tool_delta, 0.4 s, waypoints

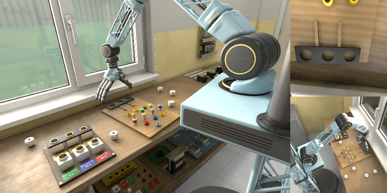R -207 440 1022, 0 100 -1, -71 -1 -70, 152, tips 0 -119 156, 30 118 161, 0 117 161, -30 118 160. Camera 544, -2 41 91, 100 5 0

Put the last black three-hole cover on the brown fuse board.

R489466500500500500500t500500500i500501499m500501499r500500500
